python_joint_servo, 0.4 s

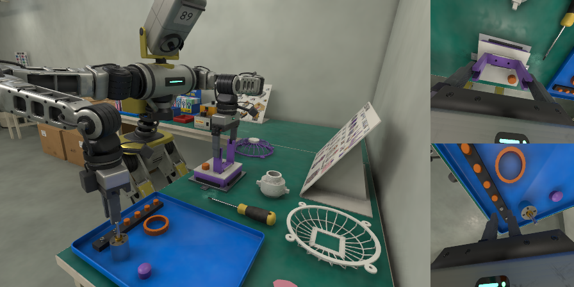R joints 73 99 -84 116 88 -79 -58, 302 -452 65, 0 0 -100, 97 -25 0, 20. L joints 88 3 -86 92 -92 94 89, 374 -68 117, 0 0 -100, 0 -100 0, 110. Torso joints 324. Base. Camera 690 -695 375, -47 82 -33, 86 50 3
right.servo_j([1.274, 1.724, -1.461, 2.026, 1.531, -1.385, -1.007])
right.gripper.move(0.020)
left.servo_j([1.534, 0.054, -1.505, 1.604, -1.603, 1.636, 1.548])
left.gripper.move(0.110)
torso.move(0.324)
base.move(0.000, 0.000, 0.000)

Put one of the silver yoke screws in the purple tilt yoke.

right.servo_j([1.230, 1.706, -1.504, 2.019, 1.494, -1.305, -0.992])
left.servo_j([1.575, 0.052, -1.468, 1.600, -1.562, 1.674, 1.549])
